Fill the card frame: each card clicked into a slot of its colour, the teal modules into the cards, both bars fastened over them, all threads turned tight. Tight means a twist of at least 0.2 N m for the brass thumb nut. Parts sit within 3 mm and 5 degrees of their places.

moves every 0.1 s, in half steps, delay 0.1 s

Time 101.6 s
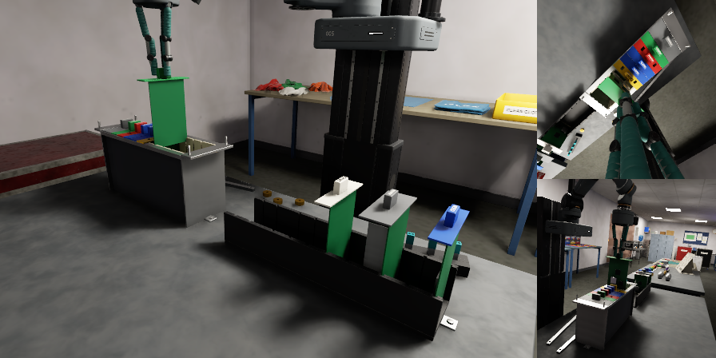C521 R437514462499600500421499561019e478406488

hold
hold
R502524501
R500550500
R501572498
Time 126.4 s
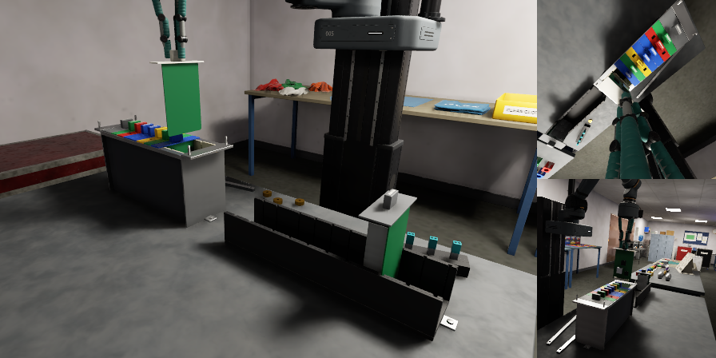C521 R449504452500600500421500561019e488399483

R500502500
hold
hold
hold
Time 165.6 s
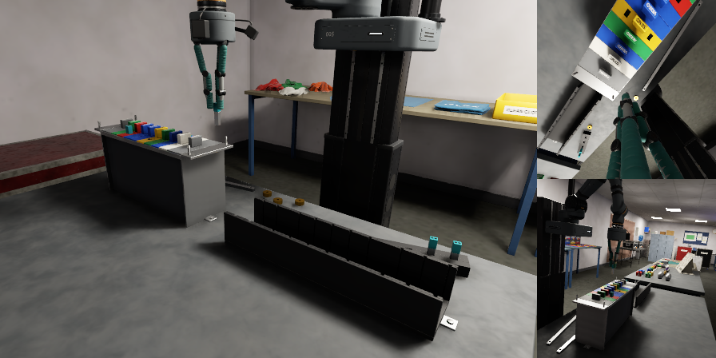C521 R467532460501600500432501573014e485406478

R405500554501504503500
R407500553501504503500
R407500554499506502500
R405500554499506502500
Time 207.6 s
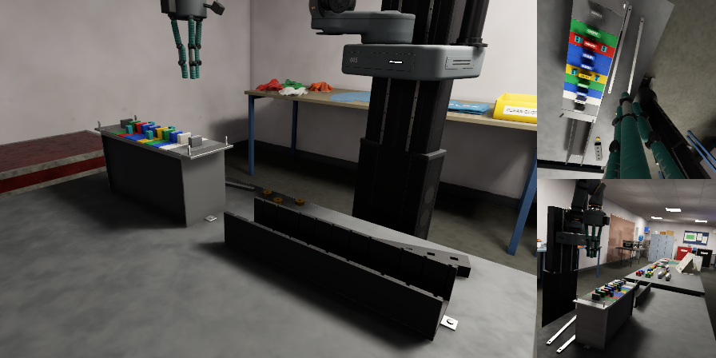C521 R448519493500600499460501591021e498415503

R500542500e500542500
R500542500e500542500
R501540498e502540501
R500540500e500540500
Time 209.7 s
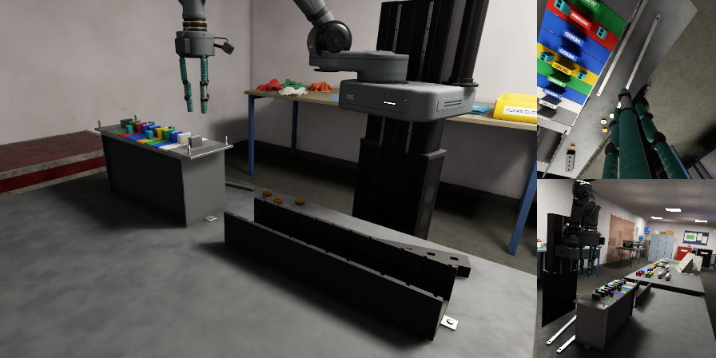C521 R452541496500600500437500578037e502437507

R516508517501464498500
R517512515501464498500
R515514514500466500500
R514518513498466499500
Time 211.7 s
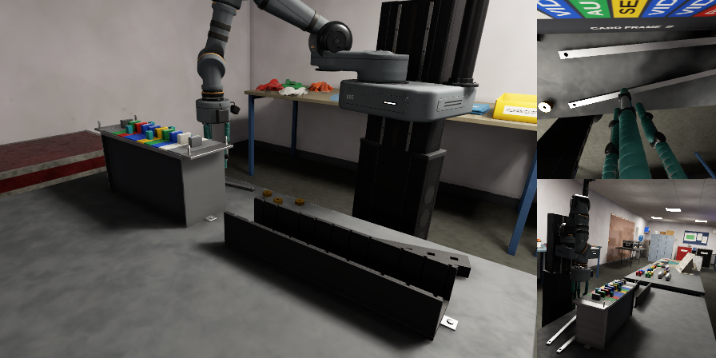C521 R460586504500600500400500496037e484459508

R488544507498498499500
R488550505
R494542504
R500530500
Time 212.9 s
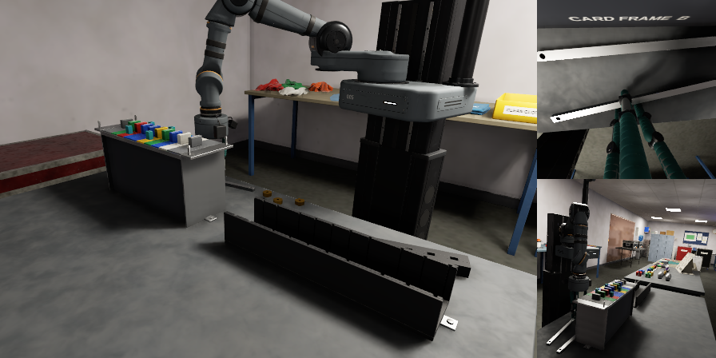C521 R458598505500600500400500496024e479470509

hold
hold
hold
R501488498
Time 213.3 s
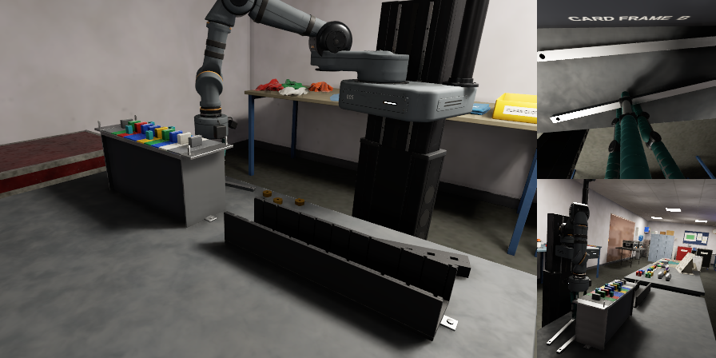C521 R458598505500600500400500496023e479470509

R501460498
R498430499
R501408503
R501398503
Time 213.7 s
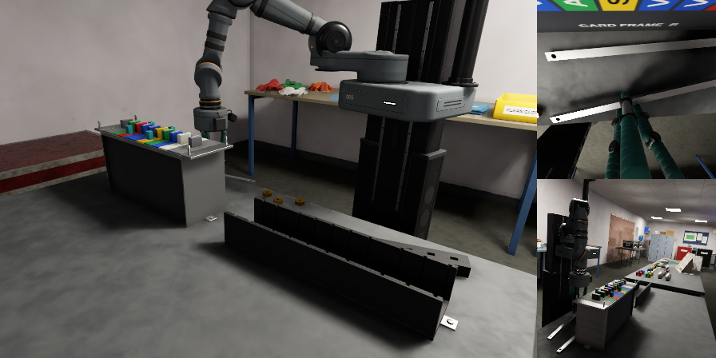C521 R458590505500600500400500495022e482463509

R499396502
R498396499
R498396499
R498398499
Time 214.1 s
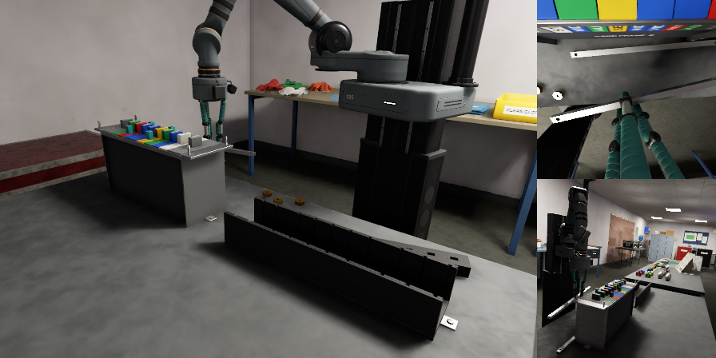C521 R458568505500600499400500495022e493447511

R497396501
R494402490
R485414472502502501500
R471440446503506499500
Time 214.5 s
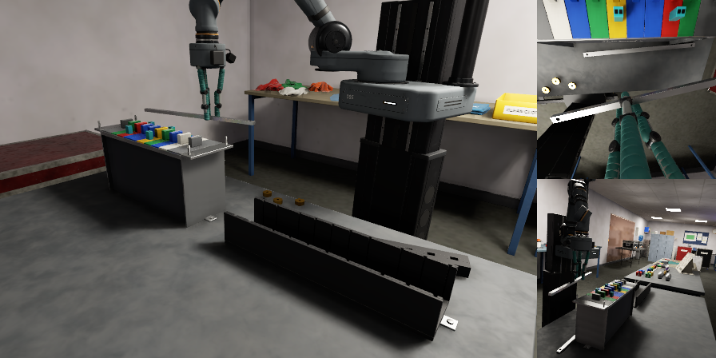C521 R458545504500600499400500495022e504437512

R458472422503508499500
R451494409502510501500
R451502405499508502500
R453500406499508502500
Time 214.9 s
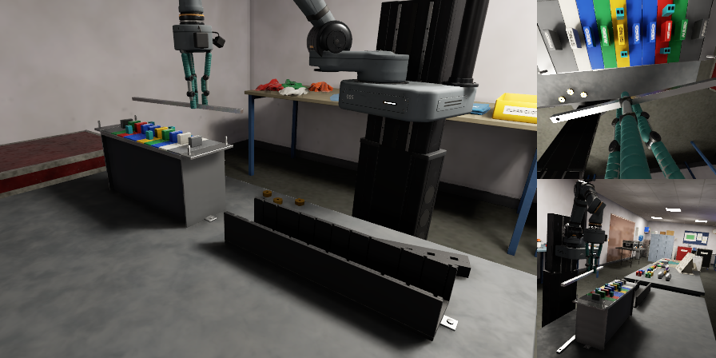C521 R449537486501600500400501502022e499441499

R454498408500508504500
R452500407500510504500
R452500407499510502500
R454502413499508502500
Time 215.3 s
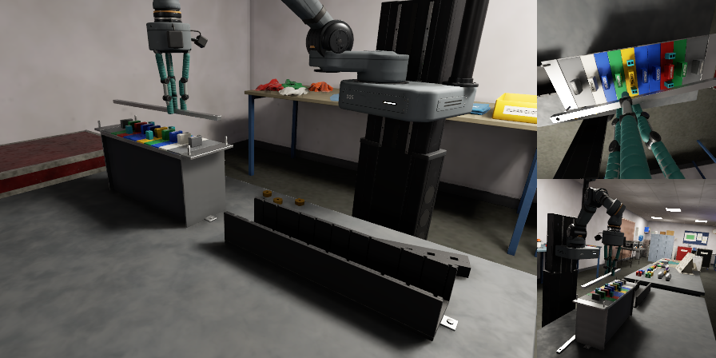C521 R440537468501600500400501508022e493447488

R458506422500506504500
R468512442500506504500
R481520466
R490522488
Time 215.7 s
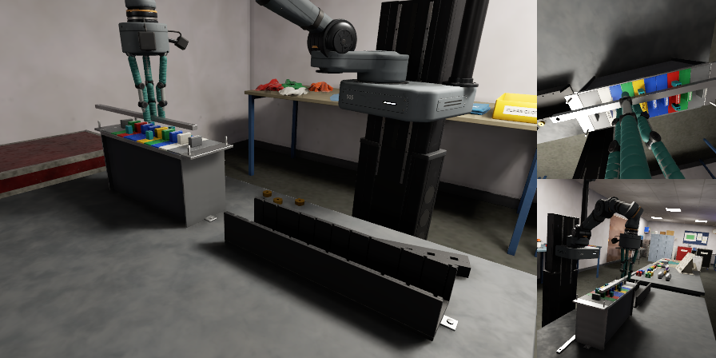C521 R433539451501600500401501514022e485461475

R496514498
R499506502
R500502500
hold
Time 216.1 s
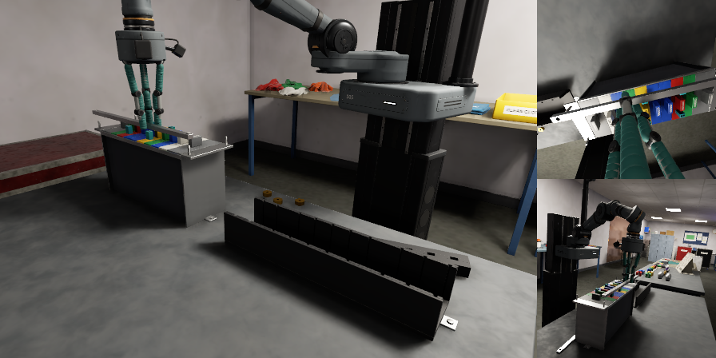C521 R431543450500600500401500514022e485463474

hold
R500500500
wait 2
R502510501
R504520502
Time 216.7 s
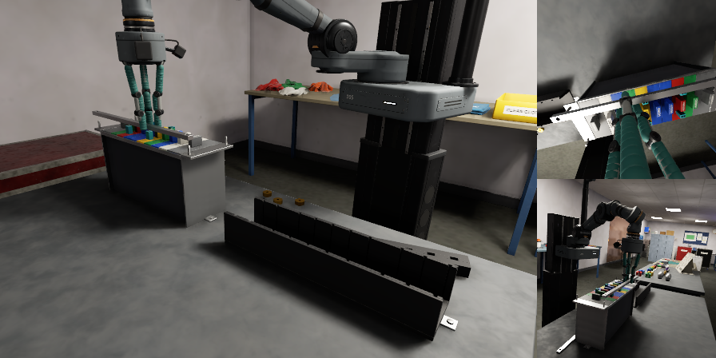C521 R431543450500600500401500514022e485463474

R503522504
R501518503
R500514500
R500514500
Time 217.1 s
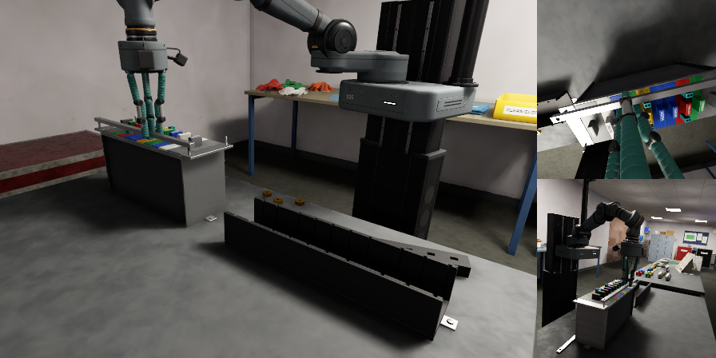C521 R432548450500600500401500514022e484463474

R500508500
hold
hold
R500514500
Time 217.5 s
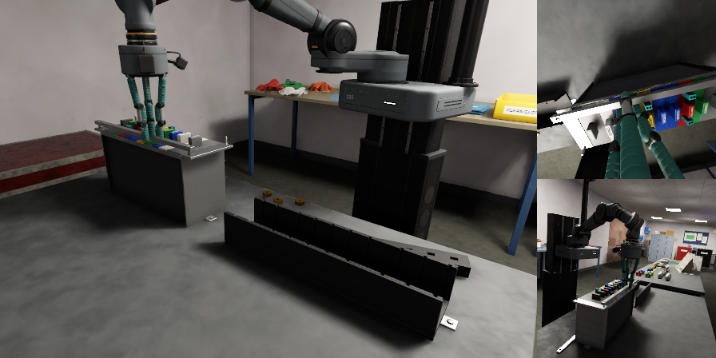C521 R432549450500600500401500514022e484464474

R500530500e496514505
R500524500
hold
hold
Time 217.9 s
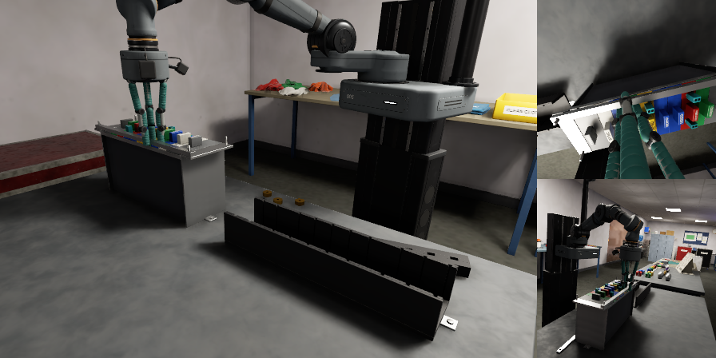C521 R432552450499600500401499514022e484465475

R500504500
R500502500500500500510
R500502500500500500509
hold
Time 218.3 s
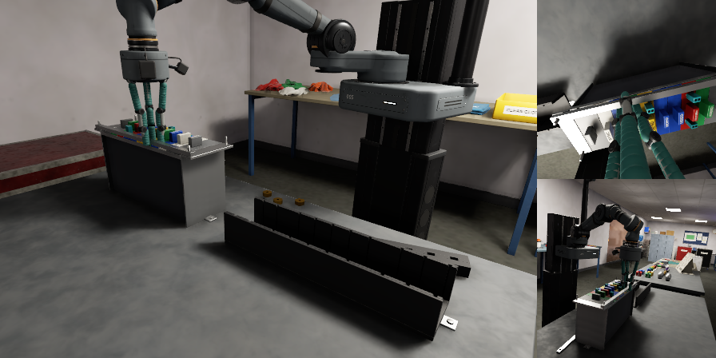C521 R432552450499600500401499514026e484465475

hold
R500498500
R500480500
R500458500
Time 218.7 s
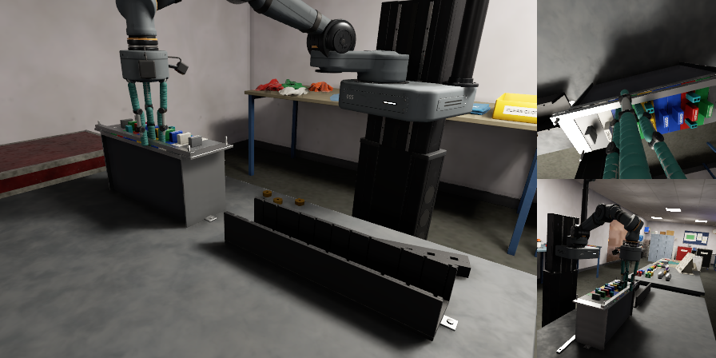C521 R432551450500600500401500514031e484465475

R501446498
R501448498
R500468500
hold
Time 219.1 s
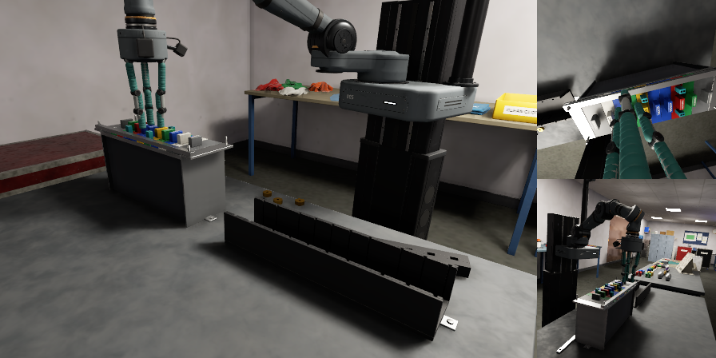C521 R432541450499600499401499514031e485462475

hold
hold
hold
B501496496
B504485482
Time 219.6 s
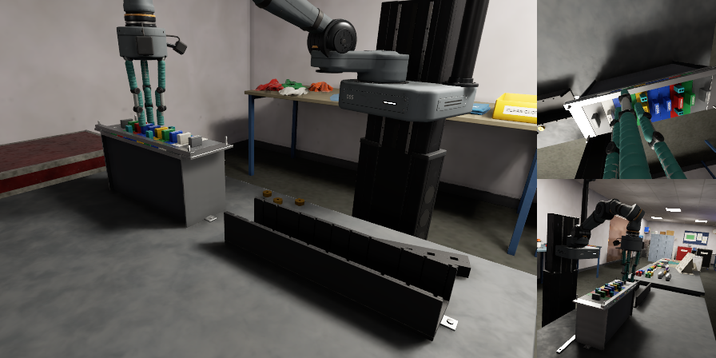C521 R432541450500600500401500514031e485461475

B508471464
B512459449
B515453441
B517454440
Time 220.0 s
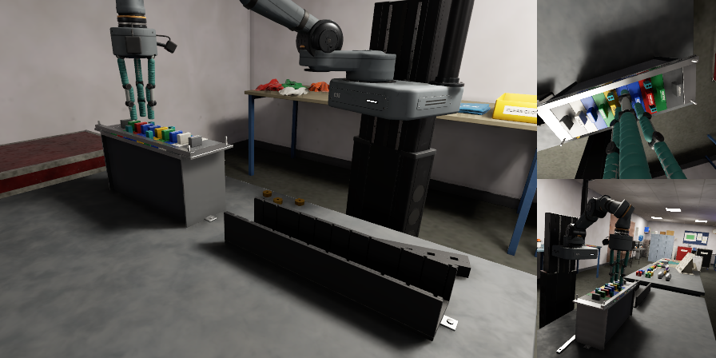C521 R417540473499600500403499524031e473461492

B517460446
B514471460
B508486478
hold
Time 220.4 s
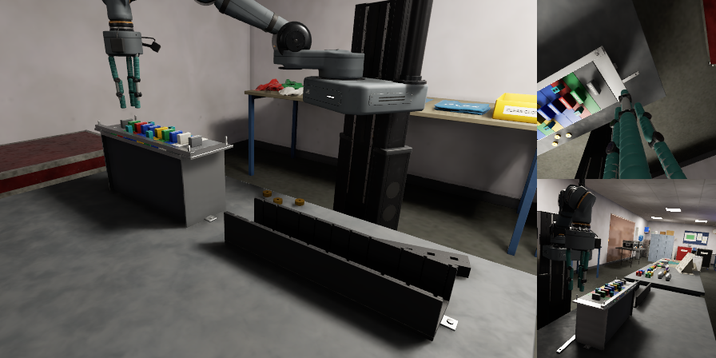C521 R396541513500600499408500539031e454462523

hold
hold
hold
hold
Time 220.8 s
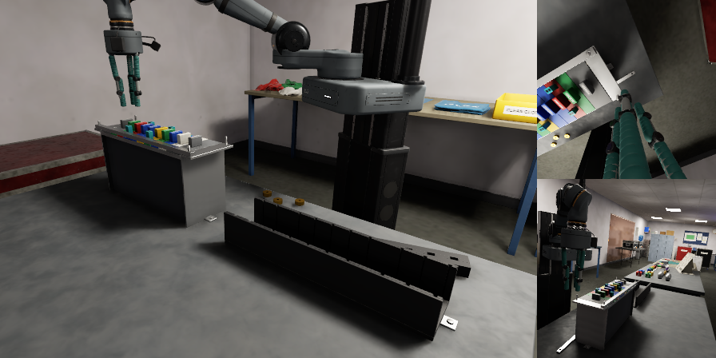C521 R396540514499600500408499540031e454461524

hold
hold
hold
hold
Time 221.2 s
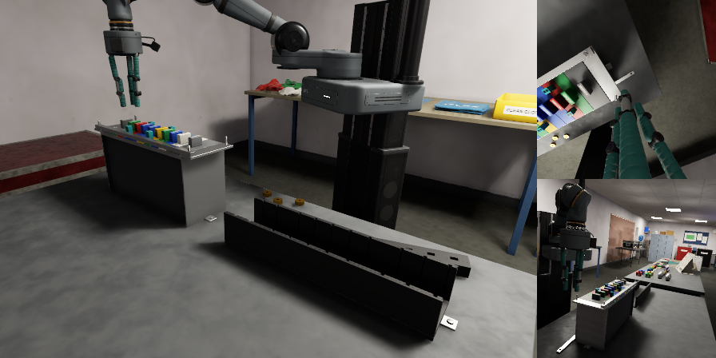C521 R396540514499600500408500540031e454461524

R497500505500490500540
R497500512500478500540
R496500518500470500540
R494500522500466500540
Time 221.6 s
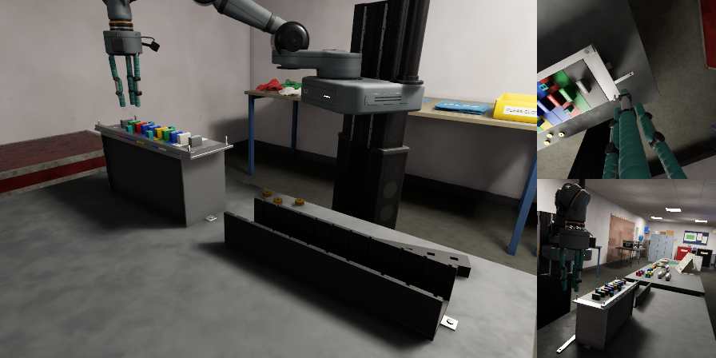C521 R395541516499600500404499530041e453462525

R492500521500464500540
R492500521500464500536
R492500521501464498500
R494502522501464498500
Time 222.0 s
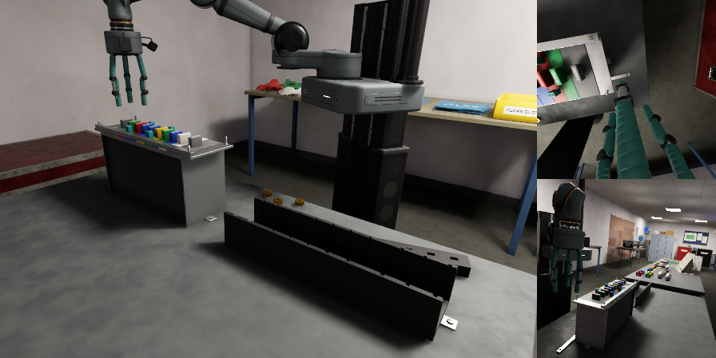C521 R394541520499600500400499506072e452463527

R493504519500464500500
R493506519500464500500
R493510519500464500500
R494520517500464500500
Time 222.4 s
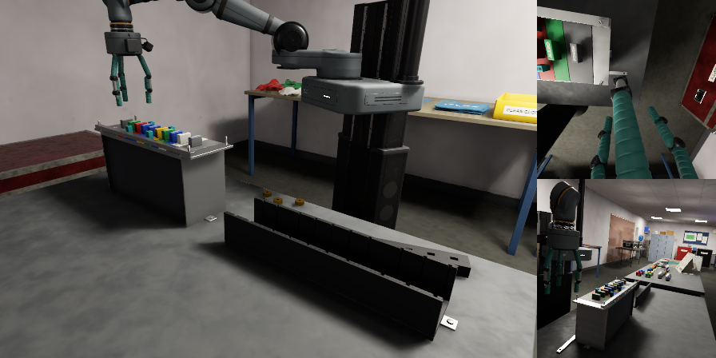C521 R392541525500600500402500478090e451467529

R495544515500474500500
R496570513500486500500
R496590507500494500500
R499602502
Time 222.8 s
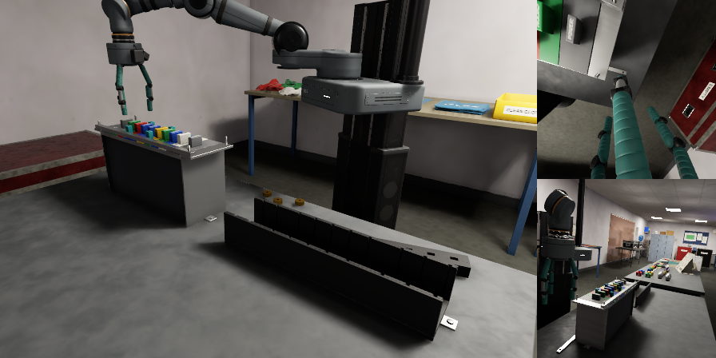C521 R391551528500600500409500459090e449471532

R500606500
R500604500499500502500
R499592497
R499578497
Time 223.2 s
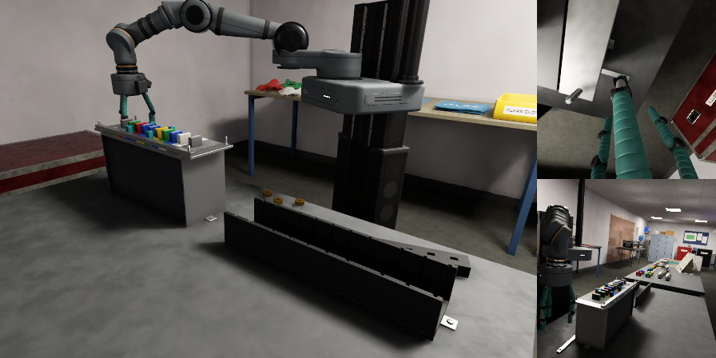C521 R391576529501600500409501458090e446485532

R498556499
R498536499
R498518499
hold
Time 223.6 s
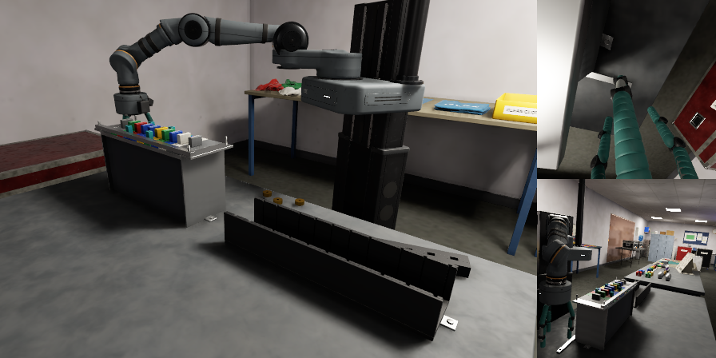C521 R391587528501600500409501458090e445491532

hold
R499500502
hold
hold
R500520500
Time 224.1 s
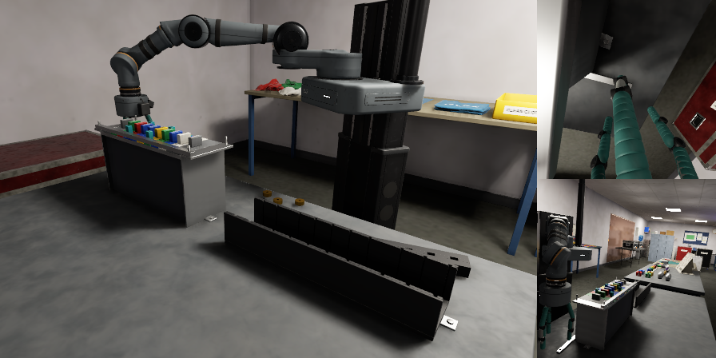C521 R391587528500600500409500458090e445491532

R500540500
R500550500
R503546504
R514528516e506504519
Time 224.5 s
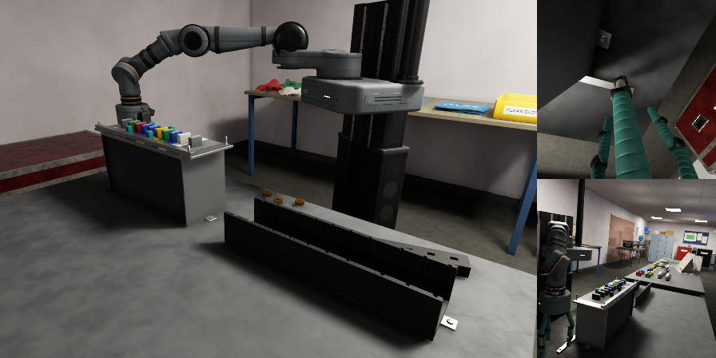C521 R391596528501600500409501458090e444497532

R525510530
R530500539
R533500536
R535500533
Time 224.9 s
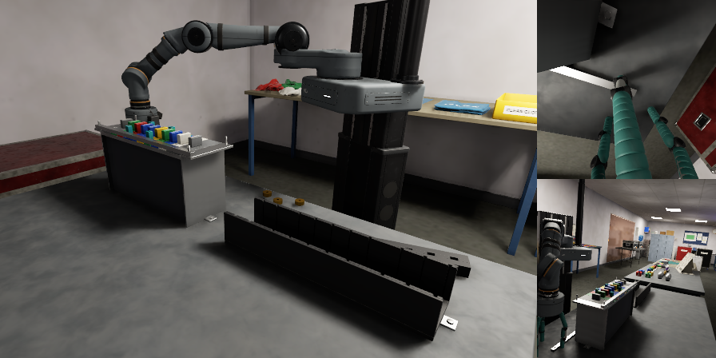C521 R396598535500600500409500458090e446494537

R537500534
R537498534
R538500532
R532500525
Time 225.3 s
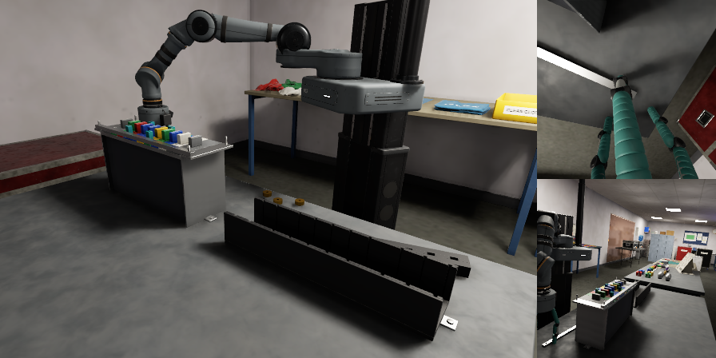C521 R404598543500600500409500458090e448487544

R524500519
R514500512
R506500505
hold
